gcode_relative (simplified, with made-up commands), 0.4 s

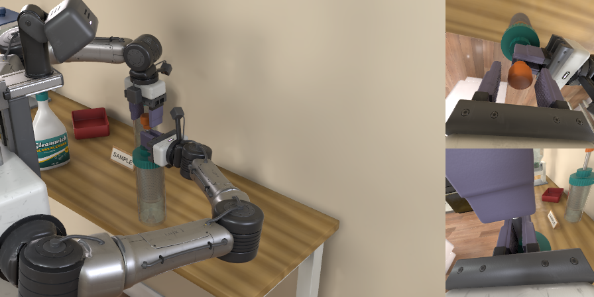R 508 214 256, -15 99 0, 99 15 0, 11. L 507 213 317, 0 0 -100, 23 -97 0, 54. Base. Camera -242 -1008 1061, 55 67 -51, 78 -63 1

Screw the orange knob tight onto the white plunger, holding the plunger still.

T1 G91 G1 X0.0 Y0.0 Z0.0 A0.0 B0.0 C0.0 S0.0
T2 G91 G1 X0.5 Y-1.0 Z-0.5 A-0.2 B-0.1 C51.5 S53.6
